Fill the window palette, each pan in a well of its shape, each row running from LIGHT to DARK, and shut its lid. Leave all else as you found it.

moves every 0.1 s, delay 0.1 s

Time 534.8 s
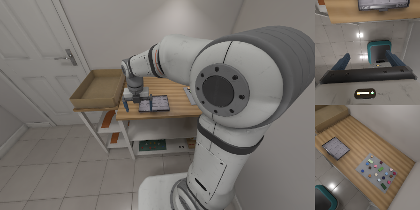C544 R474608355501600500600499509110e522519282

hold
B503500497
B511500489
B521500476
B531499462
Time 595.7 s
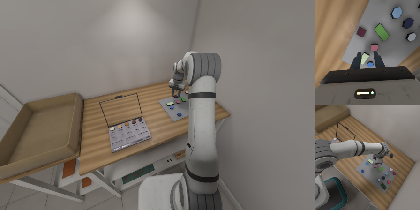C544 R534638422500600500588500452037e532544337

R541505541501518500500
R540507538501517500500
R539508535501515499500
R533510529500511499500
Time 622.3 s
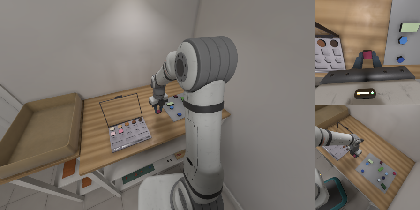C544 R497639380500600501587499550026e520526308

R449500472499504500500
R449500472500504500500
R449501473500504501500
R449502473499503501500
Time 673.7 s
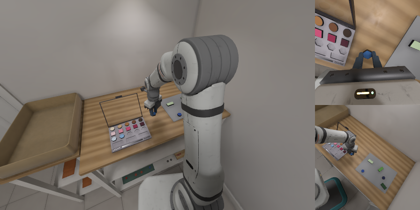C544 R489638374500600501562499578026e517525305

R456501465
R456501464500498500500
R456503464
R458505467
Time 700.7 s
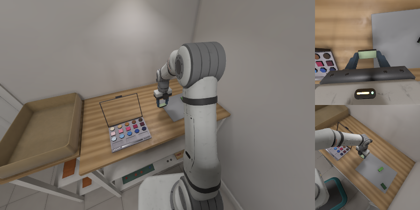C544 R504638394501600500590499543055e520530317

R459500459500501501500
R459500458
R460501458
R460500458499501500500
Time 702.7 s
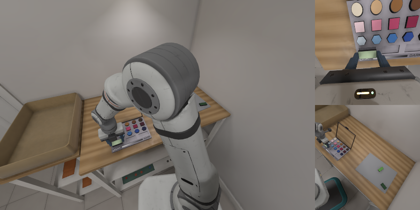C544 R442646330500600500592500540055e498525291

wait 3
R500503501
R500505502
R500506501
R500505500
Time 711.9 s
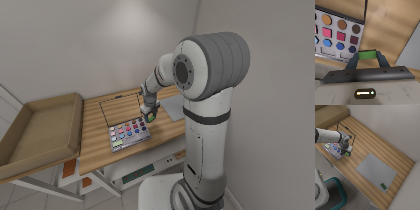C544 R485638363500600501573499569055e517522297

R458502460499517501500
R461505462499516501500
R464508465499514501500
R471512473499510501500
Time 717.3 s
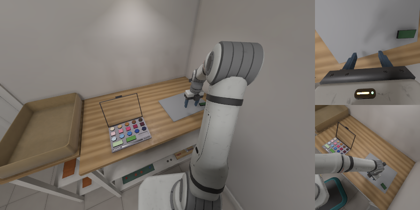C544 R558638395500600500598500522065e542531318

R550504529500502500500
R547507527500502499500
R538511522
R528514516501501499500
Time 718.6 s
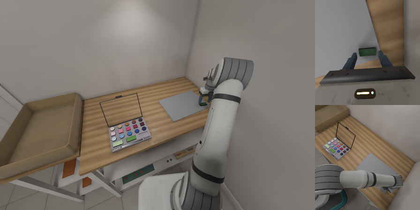C544 R587646411500600500598500518065e556546334

R499510500
R500508500
R500504500
R500502500
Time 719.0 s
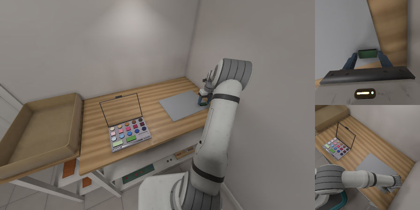C544 R586650412500600500598500518065e557547335

hold
R500500500500500500487
hold
hold
hold
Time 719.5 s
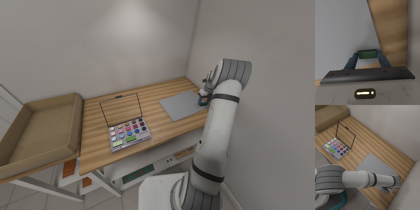C544 R586650412500600500598500518056e557547336

hold
R500500499500500500495
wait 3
R500492500
R498484499
R491475495500499500500
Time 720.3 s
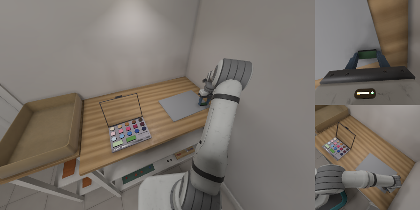C544 R586649411500600500598500518055e557547335

R480473488
R467478480500498500500
R456485473
R451493470500498500500
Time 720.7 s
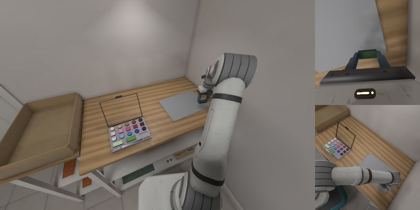C544 R579640407500600500598500520055e551540328

R450497470499497500500
R450500470499497501500
R450500470499497501500
R450500470500497501500
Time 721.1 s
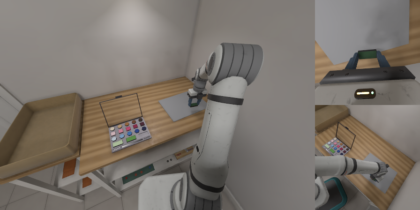C544 R559638395501600500597499523055e542531318

R450500470500496500500
R450500470500496501500
R450500470500496501500
R450500469499497501500
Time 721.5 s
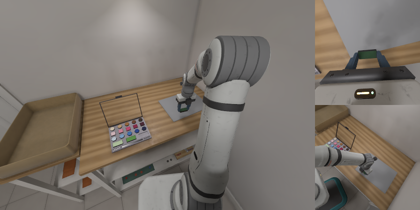C544 R539638383501600500596499528055e533525308

R450500470499497500500
R450500470500497500500
R450501470500496501500
R450501470500496501500
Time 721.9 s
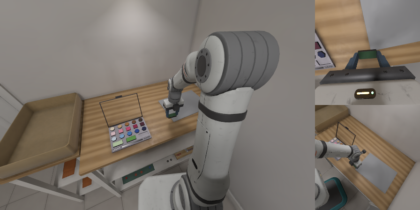C544 R518638371501600500595499533055e527522298

R450500470499497501500
R450501470499497501500
R450502470
R452505472500498501500
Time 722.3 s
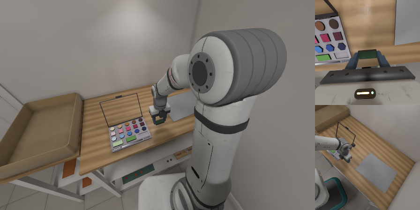C544 R498639358501600500593499537055e522520292

R456507474500498501500
R465512479
R474515485499499501500
R485514492
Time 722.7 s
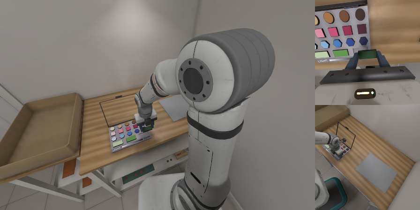C544 R481642348500600501592499539055e518520290

R493510497
R498506499500500500500
hold
hold
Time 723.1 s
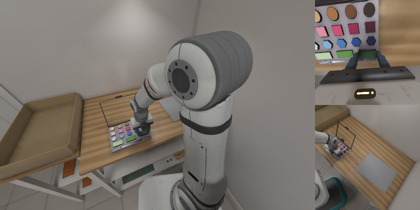C544 R477646346500600500592500540055e514522292

hold
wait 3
R500502500
R500504499500501500500
R500506499
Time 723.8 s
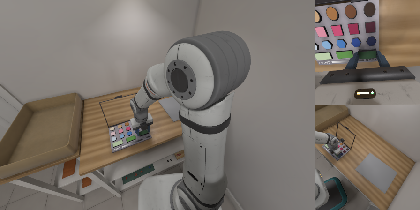C544 R477647346500600500592500540055e514522293

R500505499
R500505500
R500504500
R500504500
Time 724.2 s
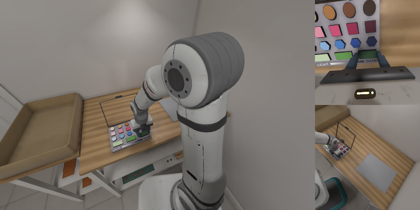C544 R477649345500600500592500539055e513522294

R500503500
hold
hold
R500500500500500500510
R500500500500500500506
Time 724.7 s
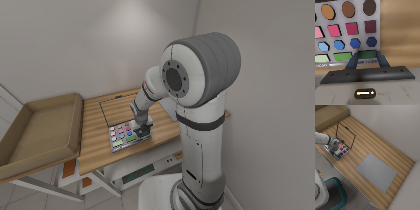C544 R477650345500600500592500539055e512522295

hold
hold
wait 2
R500493500
R500484500
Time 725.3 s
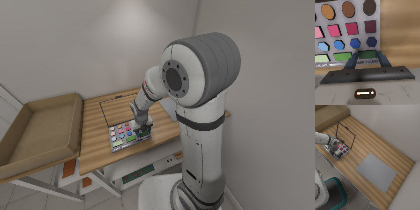C544 R477650345500600500592500539061e512522295

R499470501
R497460502499500500493
R491452506497499499500
R484449511495499498500
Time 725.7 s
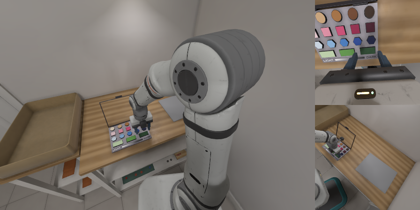C544 R476640346500600500592500539058e517520289

R476452518495500498500
R471457522494500498500
R467463525494500497500
R464466528493500497500
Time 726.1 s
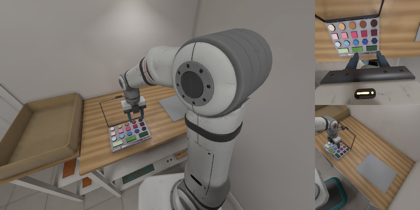C543 R468620352503600493592500539054e516521289

R463468529493500497500
R463469530494500498500
R464473534494499498500
R465478538494499498500
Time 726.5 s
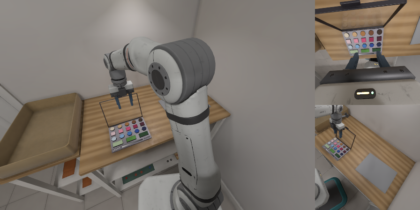C544 R453606363507599484592500539054e505526302

R469490542495500498500
R475500543496500498500
R482509536
R488516527
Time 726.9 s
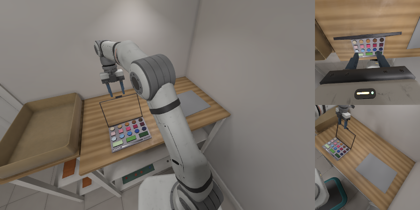C544 R441600379510597478592500540054e492540319

R494516513
R498512505
R500506501
hold
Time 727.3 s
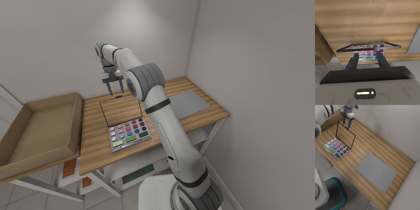C544 R438605386510597477592500540054e488547326

hold
hold
hold
R500505500499500500497
R501509500
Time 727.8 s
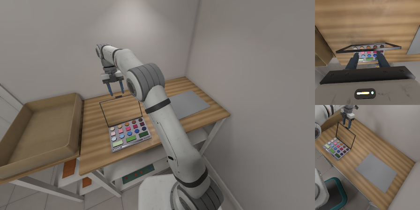C544 R438606387510597477592500540054e488547326

R501512500
R502510499
R501508498
R501505499
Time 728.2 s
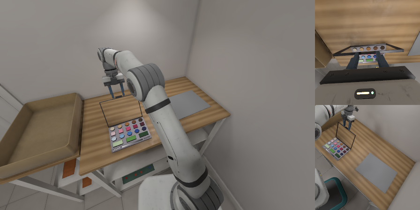C544 R438610386510597476592500540051e488548326

hold
hold
R500499500500500500487
hold
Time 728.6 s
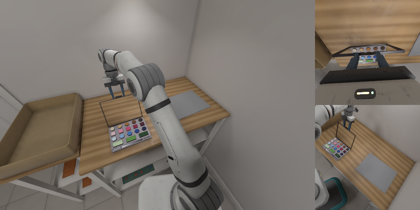C544 R438611386510597476592500540051e488547326

R500500500
hold
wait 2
R502498495501500500500
R505495489
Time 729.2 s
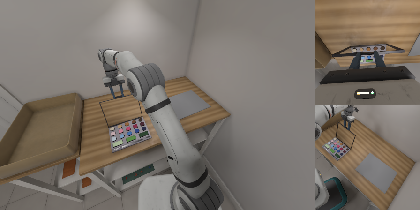C544 R438611386510597476592500540040e488547326

R509491479502500501500
R512490472503501501500
R515490464504501502500
R517492460505500502500
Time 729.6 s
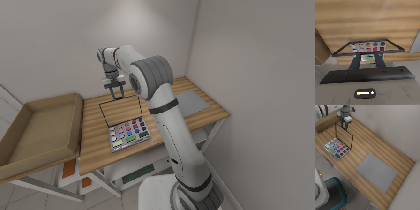C544 R442608377509598480592500540040e492539319

R518496458505500502500
R518500457505500502500
R518505458505500502500
R518510458504500502500
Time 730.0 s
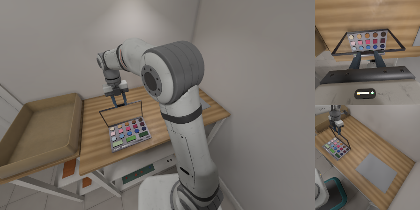C544 R449607360506599488592500540040e503527302

R517515460504500502500
R516520462504500502500
R515524464504500502500
R514527467504501502500
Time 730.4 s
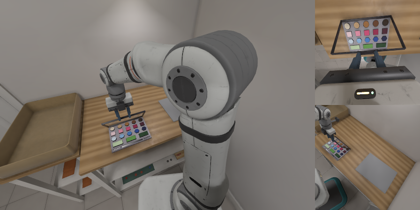C543 R456614344503600495592499540040e513521288

R513532470504500502500
R512534473504500502500
R510537477504500502500
R508539480504500502500
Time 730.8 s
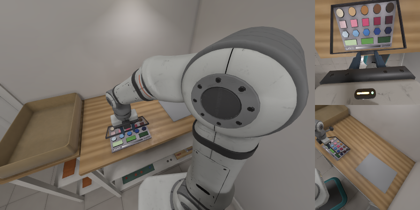C544 R461628332500600502592500540040e519519280

R506537485504500502500
R505533489503500502500
R503527493502500501500
R502522496502500501500
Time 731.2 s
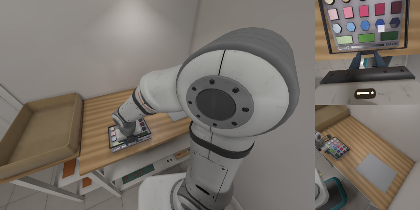C544 R464643327497600507592500540040e517519280

R501515498
R500509499
R500506499500500500500
R500504500
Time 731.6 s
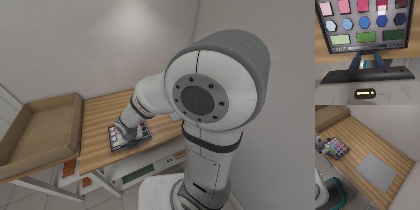C544 R464649326496599509592500540040e514520282

R500503500
R500502500
hold
hold
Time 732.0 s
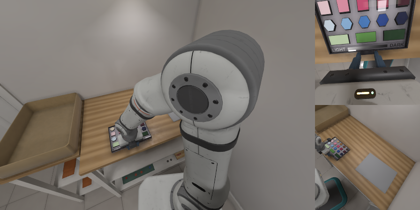C544 R464650326496599510592500540040e513520283

R500501500500500500514
hold
hold
hold
hold
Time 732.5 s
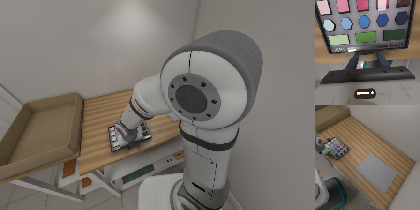C544 R464650326496599510592500540054e513520283

hold
R500493499
R501484499500500500521
R501472497499500500500
R501462497498500499500
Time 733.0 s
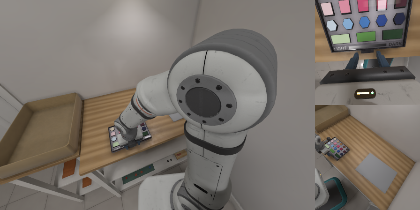C544 R464646326496599510592500540054e515519282

R501456497496500498500
R501454497494500497500
R501460498494500497500
R501468498495500498500
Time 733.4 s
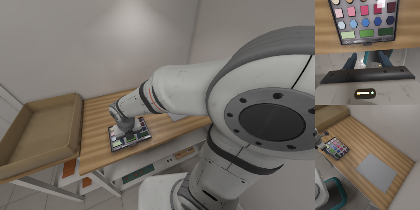C544 R465628324498600504592500540070e524518274

R500479499
R500487500
R500495500
R500498500
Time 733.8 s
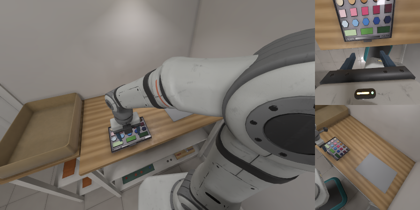C544 R465620324500600501592500540075e528517272

hold
hold
hold
hold
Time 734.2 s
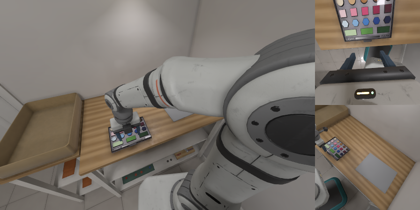C544 R465620324500600501592500540075e528517271

hold
hold
hold
hold
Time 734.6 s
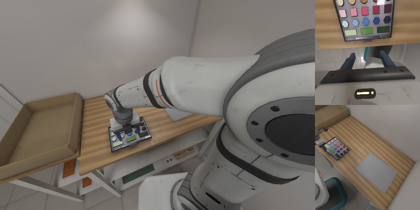C544 R465620324500600501592500540075e528517271

done
